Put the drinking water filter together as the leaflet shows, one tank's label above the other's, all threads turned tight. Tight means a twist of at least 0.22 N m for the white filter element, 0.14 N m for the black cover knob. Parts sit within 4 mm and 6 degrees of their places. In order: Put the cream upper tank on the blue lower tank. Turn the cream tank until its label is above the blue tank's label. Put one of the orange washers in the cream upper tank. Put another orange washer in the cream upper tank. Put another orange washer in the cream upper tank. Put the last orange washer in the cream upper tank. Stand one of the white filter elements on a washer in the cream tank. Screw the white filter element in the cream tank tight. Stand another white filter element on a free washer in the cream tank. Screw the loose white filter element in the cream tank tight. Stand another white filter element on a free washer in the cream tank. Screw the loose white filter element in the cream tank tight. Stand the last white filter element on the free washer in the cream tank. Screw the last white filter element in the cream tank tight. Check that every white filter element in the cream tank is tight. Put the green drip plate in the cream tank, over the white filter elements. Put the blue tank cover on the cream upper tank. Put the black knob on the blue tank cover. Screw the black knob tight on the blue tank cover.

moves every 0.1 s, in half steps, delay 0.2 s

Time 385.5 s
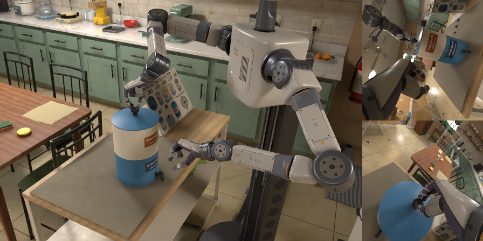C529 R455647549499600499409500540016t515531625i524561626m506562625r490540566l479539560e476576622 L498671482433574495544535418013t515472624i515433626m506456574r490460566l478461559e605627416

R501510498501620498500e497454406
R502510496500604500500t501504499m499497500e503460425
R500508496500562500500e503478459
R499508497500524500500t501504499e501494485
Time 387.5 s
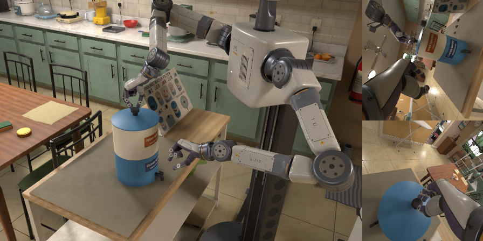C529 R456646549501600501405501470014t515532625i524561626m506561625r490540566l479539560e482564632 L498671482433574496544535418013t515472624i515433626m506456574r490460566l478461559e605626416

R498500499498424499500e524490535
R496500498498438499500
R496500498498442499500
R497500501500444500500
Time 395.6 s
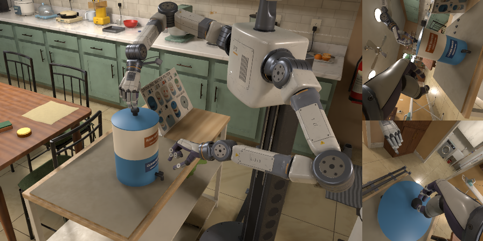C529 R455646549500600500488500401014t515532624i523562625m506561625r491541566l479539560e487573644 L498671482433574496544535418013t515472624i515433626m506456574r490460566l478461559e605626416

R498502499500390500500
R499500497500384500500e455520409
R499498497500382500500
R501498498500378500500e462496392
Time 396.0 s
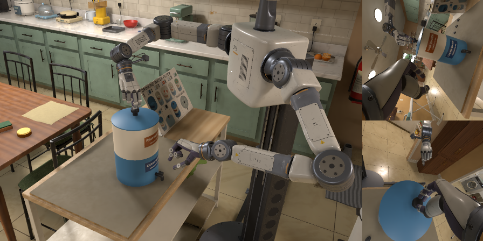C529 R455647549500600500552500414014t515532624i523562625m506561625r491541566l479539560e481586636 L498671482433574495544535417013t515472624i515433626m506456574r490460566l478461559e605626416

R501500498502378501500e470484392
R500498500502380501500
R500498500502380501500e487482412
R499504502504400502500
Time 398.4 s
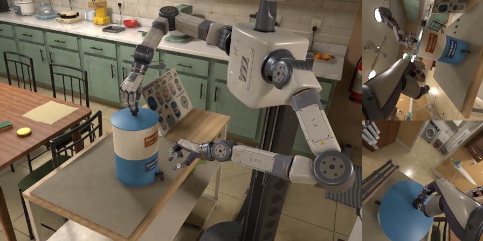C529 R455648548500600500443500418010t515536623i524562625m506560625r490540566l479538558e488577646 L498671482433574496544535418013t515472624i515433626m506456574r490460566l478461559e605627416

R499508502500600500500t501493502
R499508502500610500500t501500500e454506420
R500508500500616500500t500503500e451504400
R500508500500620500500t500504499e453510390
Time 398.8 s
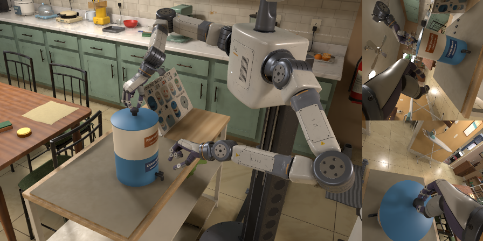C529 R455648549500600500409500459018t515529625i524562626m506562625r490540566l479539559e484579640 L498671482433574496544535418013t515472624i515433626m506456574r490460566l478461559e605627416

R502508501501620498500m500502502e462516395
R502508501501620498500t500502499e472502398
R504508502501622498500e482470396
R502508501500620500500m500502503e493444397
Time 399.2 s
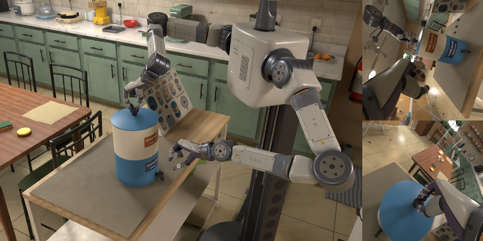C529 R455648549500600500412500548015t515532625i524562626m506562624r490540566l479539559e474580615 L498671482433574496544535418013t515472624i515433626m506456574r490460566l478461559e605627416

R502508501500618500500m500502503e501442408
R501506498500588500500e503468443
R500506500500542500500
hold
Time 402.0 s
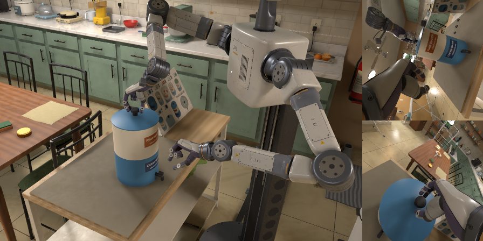C529 R456652549500600499407500536040t515519624i524574626m506574625r490540566l479539559e476564613 L498671482433574496544535418013t515472624i515433626m506456574r490460566l478461559e605626416

Ri500494500m500495500
Rt500499500i500499500m500495500
Rt500508499i499495499m500497499r500500499
Rt501519495i498491497m500493497r500500497l500500498
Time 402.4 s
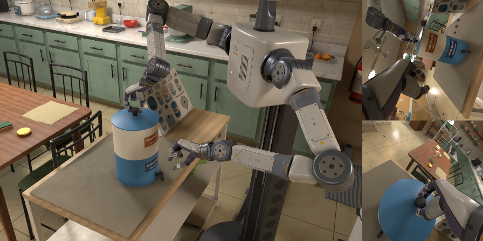C529 R456652549500600499407500536031t515522624i524568626m506568626r490540566l479539559e476564613 L498671482433574496544535418013t515472624i515433626m506456574r490460566l478461559e605626416

Rt503529491i498486495m499489494
Rt503528491i498486495m499488495r500500497l501500497
Rt503528491i498484495m500487495r500500497
Rm500487495l501501498
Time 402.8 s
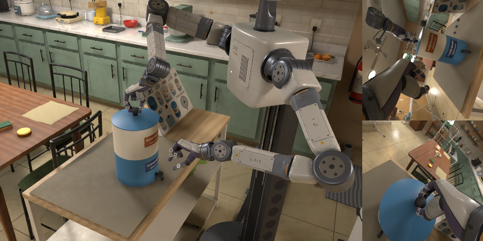C529 R456652549500600499407500536027t515525624i524567625m506567625r490540563l479539557e476564613 L498671482433574496544535418013t515472624i515433626m506456574r490460566l478461559e605626416

Rr500500497l500501498
hold
Rr500501497l500500498
hold
R500506500r500501497l500501498
R500514500502500501500
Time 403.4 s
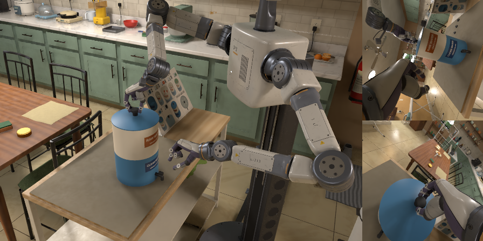C529 R456652549500600499407500536027t515525624i525567625m506567625r490541559l479540553e476564613 L498671482433574496544535418013t515472624i515433626m506456574r490460566l478461559e605626416

R500516500502510501500
R500516500503522499500r500501499l500501499
R500516500501528498500
R499516502501530498500e494508472
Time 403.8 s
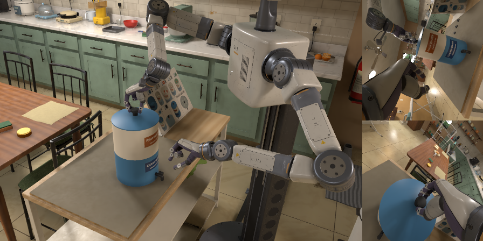C529 R456652549499600499409499540027t514525624i525567625m506567625r490541557l478541552e476565612 L499671482433574496544535418013t515472624i515433626m506456574r490460566l478461559e605626416

R499516502501532498500
R499516502501532498500t506528491r499501499
R499516502501532498500
R499516502501532498500
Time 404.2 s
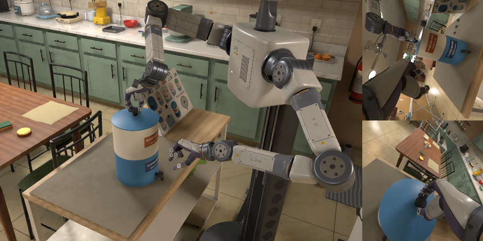C529 R456652549499600500419499559027t513525624i525566625m506567625r490542556l478542551e475566608 L499671482433574496544535418013t515472624i515433626m506456574r490460566l478461559e605627416

R500516500501532498500
R500516500501532498500
R500516500501532498500
R500516500501532498500e497508476
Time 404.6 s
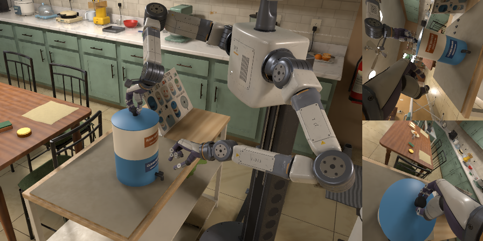C529 R456652549499600499434500575027t515525624i525567625m506567625r489543556l478542551e474568604 L499671482433574496544535418013t515472624i515433626m506456574r490460566l478461559e605627416

R500516500501522498500e498508483
R500514500501510498500
hold
hold
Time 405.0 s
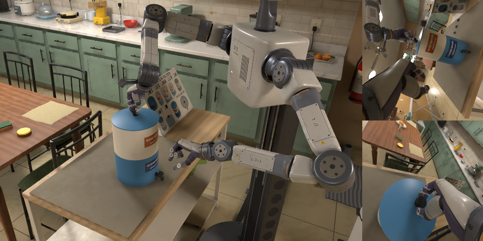C529 R456652549499600500449500586027t514525624i525567625m506567625r489543556l478542551e473569601 L499671482433574496544535418013t515472624i515433626m506456574r490460566l478461559e605627416

R500516500501510498500
R500516500501518498500
R500516500501522498500
R499514502501522498500
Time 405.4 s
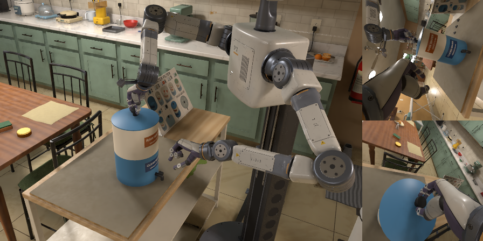C529 R456652549499600500452500588027t514525624i525566625m506567625r489543556l478542551e473569601 L499671482433574496544535418013t515472624i515433626m506456574r490460566l478461559e605627416

R499514502501516498500
hold
Rt508528490i497484495
hold
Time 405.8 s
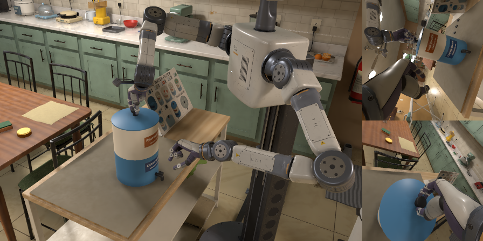C529 R456652549499600500463500593027t513525624i525566625m506567625r489543556l478542551e473571599 L499671482433574496544535418013t515472624i515433626m506456574r490460566l478461559e605627416

hold
R500514500501508498500
R500514500501516498500
R499514502501520498500
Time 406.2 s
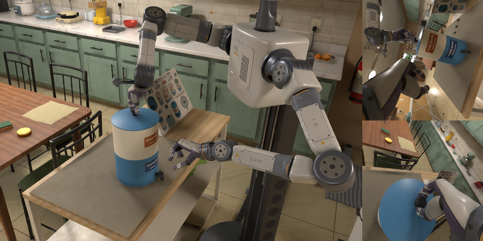C529 R456652549499600500463500593027t514525624i525566625m506567625r489543556l478542551e473571599 L499671482433574496544535418013t515472624i515433626m506456574r490460566l478461559e605627416

R499514502501520498500
hold
hold
hold
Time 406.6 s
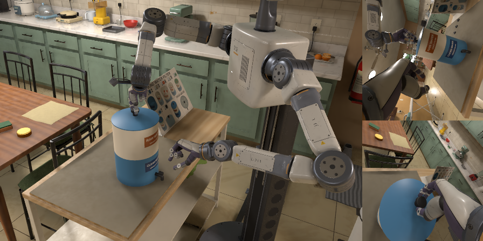C529 R456652549499600500475500597027t513525623i525566625m506567625r489543556l478542551e473572598 L499671482433574496544535418013t515472624i515433626m506456574r490460566l478461559e605627416

R500506500t509529491
R500498500t507522494i497488497m500490497
Rt502507499i499496499m500496499
R501498503500502500500t499499500i500501500m500501500
R502500501t498497500i501503500m500503500
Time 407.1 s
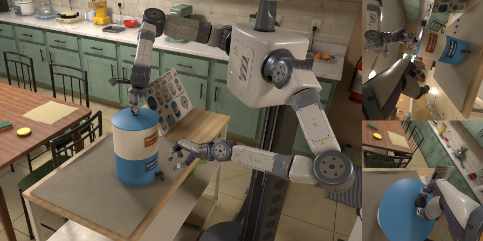C529 R456652549500600500475500597028t515524624i525567626m506567625r489543556l478542551e473572598 L498671482433574496544535418013t515472624i515433626m506456574r490460566l478461559e605627416

Rt499496500i500505500m500505500
Rt500495500i499508500m500507500r500498504l501498503
Rt501497500i499506500r500499504l500499503
Rr500498507l500499504
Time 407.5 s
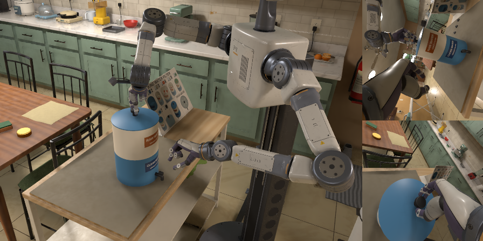C529 R456652549500600500476500597036t514520624i525571626m506571625r489543556l478542551e473572598 L498671482433574496544535418013t515472624i515433626m506456574r490460566l478461559e605627416

R500500500500496500500r500500504
R500500500500474500500r500500504l501498504e503486508
R500500500500450500500r500500502
R500500500500434500500r500500502l501499503
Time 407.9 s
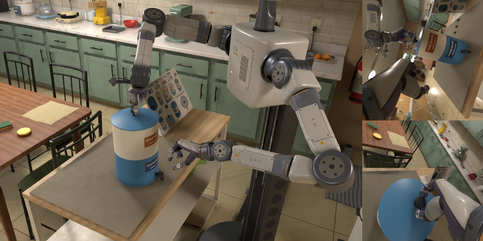C529 R456652549500600500470500595043t515518624i524576626m506575625r490541563l478540556e473571598 L498671482433574496544535418013t515472624i515433626m506456574r490460566l478461559e605627416

R500500500500432500500r500500502
R500500500500432500500e507480539
R500500500500432500500r500499501
R500500500500432500500e510480546
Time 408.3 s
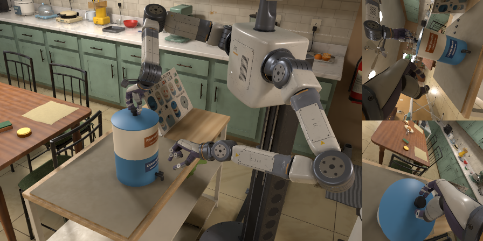C529 R456652549500600500434500575043t515518624i524576626m506575625r490541565l479539559e474568603 L498671482433574496544535418013t515472624i515433626m506456574r490460566l478461559e605627416

R502500501500438500500
R502500501500460500500
hold
R498500499498498499500
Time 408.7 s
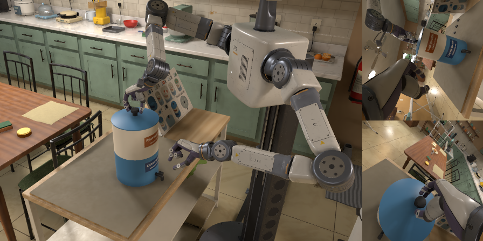C529 R456652549500600500408500539043t515518624i524576626m506575625r490540566l479539559e475565611 L498671482433574496544535418013t515472624i515433626m506456574r490460566l478461559e605626416

Rt500504500i500494500m500495500
hold
Rt500504500i500494500m500495500
Rt500504500i500494500m500495500
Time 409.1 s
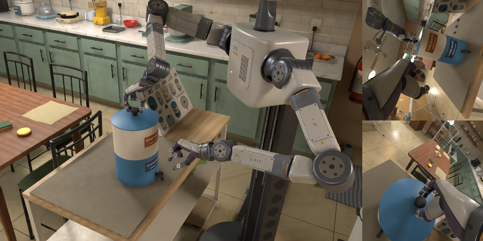C529 R456652549500600500407500536038t515520624i524573626m506573625r490540566l479539559e476565613 L498671482433574496544535418013t515472624i515433626m506456574r490460566l478461559e605626416

Ri499494500m500495500
Rt500503500i499499499m500495500
Rt500504499i499496499m500498499
Rt501516496i499491497m500494497r500501498l500500498
Rt502520495i499488497m500492496r500500497l501500497
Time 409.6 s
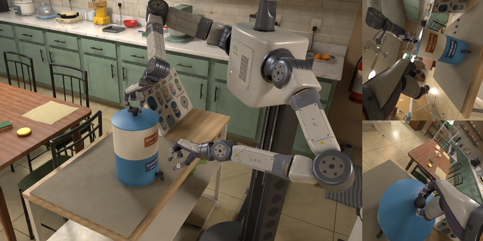C529 R455652549500600500407500537030t515523624i524568626m506567625r490540566l479539559e476565613 L498671482433574496544535418013t515472624i515433626m506456574r490460566l478461559e605626416

hold
Ri498488497m499491497r500500497l501501497
Rt502519495r500500497
Rl500501498
Rr500500497l500500498
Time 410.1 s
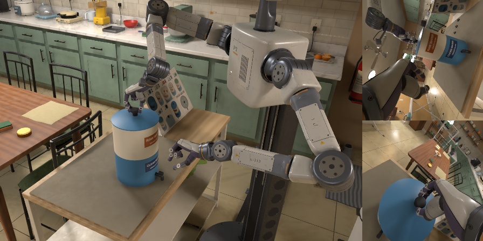C529 R456652549500600500407500537028t515524624i524567625m506567625r490540563l479539556e476565613 L498671482433574496544535418013t515472624i515433626m506456574r490460566l478461559e605626416

hold
Rr500501497l500501498
R502504501
R502512501
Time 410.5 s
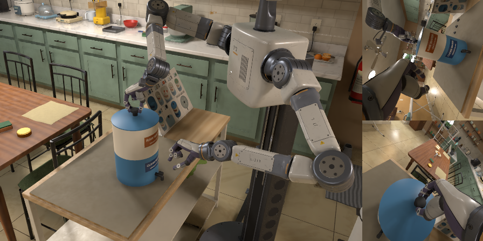C529 R456652549500600500407500537028t515524624i524567625m506567625r490540559l479540553e476565613 L498671482433574496544535418013t515472624i515433626m506456574r490460566l478461559e605626416

R502516501500506500500t502520495i498488497r500501498l500501499
R502516501500520500500t503523493i498486496m500490496
R502516501501530498500t503526492i498485496m500488496r500501499
R501516503501536498500t505527491i498484495m500487495r500502499e493508465
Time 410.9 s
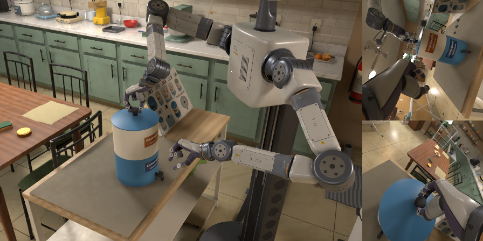C529 R456652549499600499408500539027t514524624i524567625m506567625r490542557l478541551e476565613 L499671482433574496544535418013t515472624i515433626m506456574r490460566l478461559e605626416

R501514503501530498500t507526492e495506470
Re497508485
Rt510527492i496486496
hold
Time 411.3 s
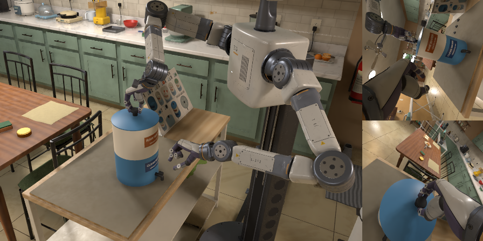C529 R455652549499600500418499557026t510525623i525565625m507568625r490543556l478542551e475566608 L498671482433574496544535418013t515472624i515433626m506456574r490460566l478461559e605627416

Rt512527492
R503516504501504498500
R503516504501510498500
R503514504501516498500
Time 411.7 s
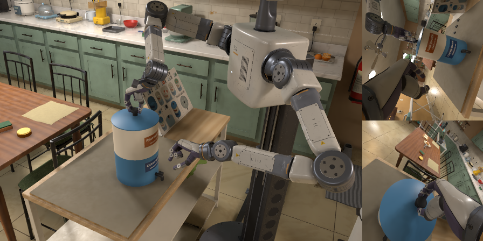C529 R455652549499600499418499557027t511525624i524566625m507567625r490543556l478542551e475566608 L498671482433574496544535418013t515472624i515433626m506456574r490460566l478461559e605627416

hold
Rt512527491i497485495
hold
hold
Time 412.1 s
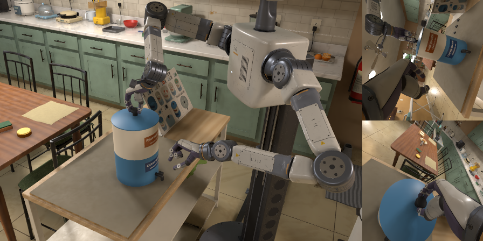C529 R455652549499600500422499563027t511525624i524566625m507567625r490543556l478542551e474567606 L498671482433574496544535418013t515472624i515433626m506456574r490460566l478461559e605627416

R501516503501510498500
R501516503501516498500t512527491
R501514503501514498500
hold
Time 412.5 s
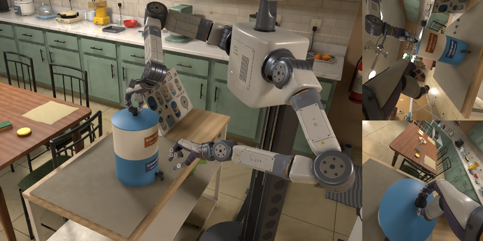C529 R456652549499600500424499565027t512525623i524566625m507567625r490543556l478542551e474567606 L499671482433574496544535418013t515472624i515433626m506456574r490460566l478461559e605627416

hold
R501514503499510497500t513528491
R501514503501518498500
R501514503501522498500
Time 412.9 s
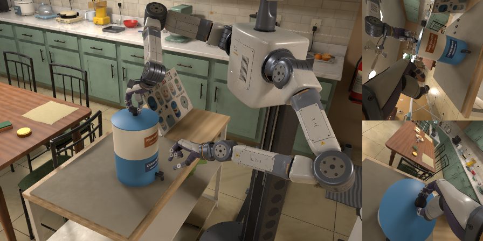C529 R456652549499600500427499568027t512525624i524566625m507567625r490543556l478542551e474567605 L499671482433574496544535418013t515472624i515433626m506456574r490460566l478461559e605627416

R501514503501522498500
R501514503501516498500
Rt516528491m498486495
hold
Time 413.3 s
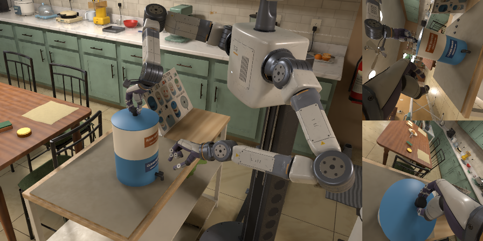C529 R455652549499600500436500577027t511525623i525566625m507568625r490543556l478542551e474569604 L498671482433574496544535418013t515472624i515433626m506456574r490460566l478461559e605627416

Rt517528490
hold
Rt509515497i498492498m500494498
Rt499500500i500499500m501500500
Rt500498500i500502500m500502500
Rt500496500i500504500m500504500
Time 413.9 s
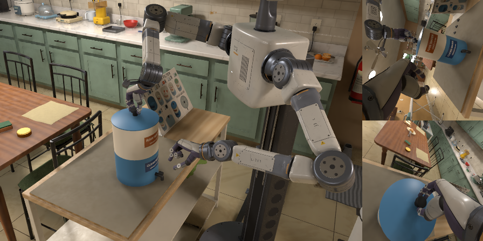C529 R456652549499600500437499577027t511525623i525566625m505567625r490543556l478542551e474569603 L499671482433574496544535418013t515472624i515433626m506456574r490460566l478461559e605627416

Rt501494500i499508500m500508500r500499502l500499501
Rt503495500m501506500r500496504l500500503
Rt503497501r500499505l500499503
Rt503500501i499501500r500499503l501498506
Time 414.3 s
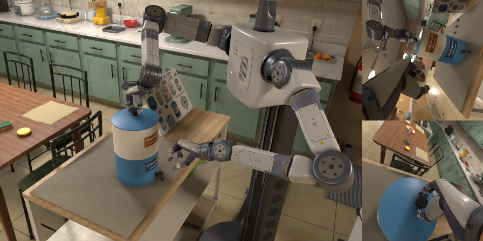C529 R456654549500600500438500578041t512518624i525574625m506574625r490542558l478541552e473570603 L498671482433574496544535418013t515472624i515433626m506456574r490460566l478461559e605627416

R500488500r500501504
R500468500l500500503
R496452503t501491500i500509500m500510501r500500503l500500502e508468511
R495448506e510466516
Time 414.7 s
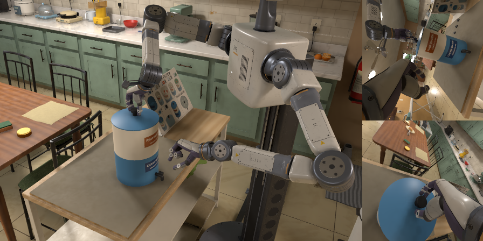C529 R456652549500600500438499578042t514518625i524575625m506575625r490541562l479539558e473569603 L498671482433574496544535418013t515472624i515433626m506456574r490460566l478461559e605627416

R484444519t500493500r500500502e512466529
R469434538r500500502
R450426562r500499501
R439424583r500499501
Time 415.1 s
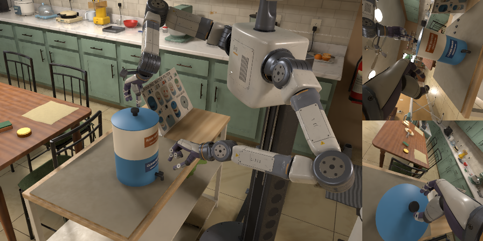C529 R452639553500600500438500578060t515510625i524584625m506584626r490541565l478539559e476561609 L498671482433574496544535418013t515472624i515433626m506456574r490460566l478461559e605627416

R434434596e533478592
R435452604e535488588
R445472593e530500572
R456488572e522504552
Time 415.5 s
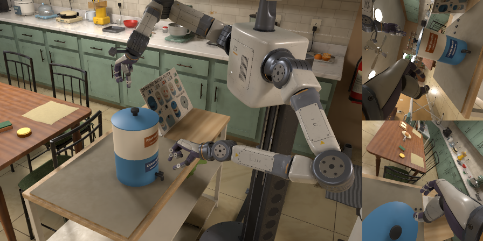C529 R441627569500600500438500578060t515509625i524584625m506585626r490540566l478539559e481557623 L498671482433574496544535418013t515472624i515433626m506456574r490460566l478461559e605626416

R470496545
R485500519
hold
hold
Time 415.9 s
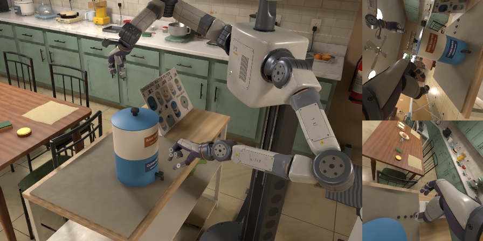C529 R433624582500600500438500578060t515509625i524584625m506585626r490540566l478539559e486558634 L498671482433574496544535418013t515472624i515433626m506456574r490460566l478461559e605626416

hold
hold
R500500500
hold
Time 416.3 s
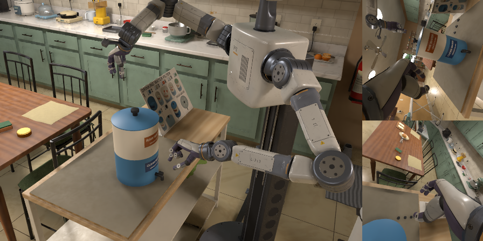C529 R433624582500600500438500578060t515509625i524584625m506585626r490540566l478539559e486558635 L498671482433574496544535418013t515472624i515433626m506456574r490460566l478461559e605626416

hold
hold
hold
hold
